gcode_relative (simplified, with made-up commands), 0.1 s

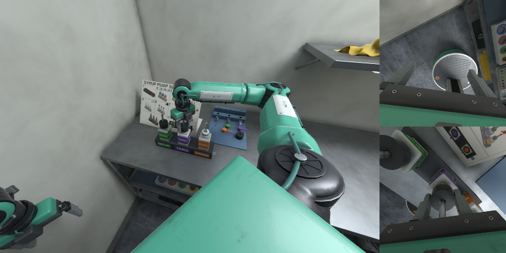R 498 -327 170, 0 0 -100, -3 -100 0, 47. L 437 232 119, 0 0 -100, 0 -100 0, 110. Base. Head -40 44. Camera 118 -53 630, 55 -46 -70, -64 -77 0

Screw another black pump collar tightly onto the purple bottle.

T1 G91 G1 X-0.3 Y0.5 Z0.0 A0.0 B-0.1 C-11.7 S42.1
